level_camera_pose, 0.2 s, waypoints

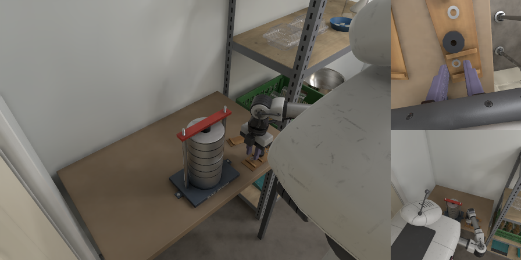R 205 777 699, 0 100 -1, 63 -1 -78, 25. Base. Camera 809, -1 68 73, 100 2 0
R551694425500600499563499422025 B500500500

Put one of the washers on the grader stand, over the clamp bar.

R551697425500600499563499422025
